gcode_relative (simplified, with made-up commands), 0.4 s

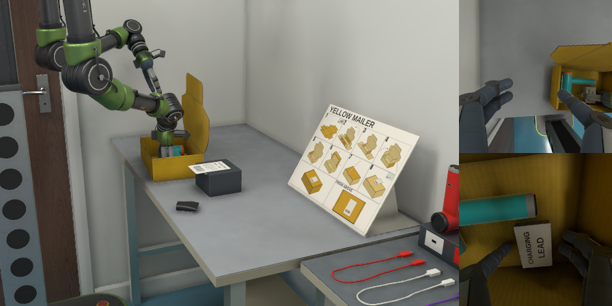R 373 3 820, -5 0 -100, -14 -99 0, 78, tips 0 -47 145, 12 51 146, -12 44 147. L 445 277 1036, 34 -11 -94, -15 -99 6, 70, tips 0 44 144, 12 -43 145, -12 -43 145. Base. Camera -164 -1618 1429, 41 86 -31, 90 -43 0

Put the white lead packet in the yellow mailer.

T1 G91 G1 X0.0 Y0.1 Z42.6 A0.0 B0.0 C0.0 S76.0
T1 M100 (index) 0.0 -5.7 0.4
T2 G91 G1 X0.0 Y0.0 Z0.0 A0.0 B0.0 C0.0 S69.9
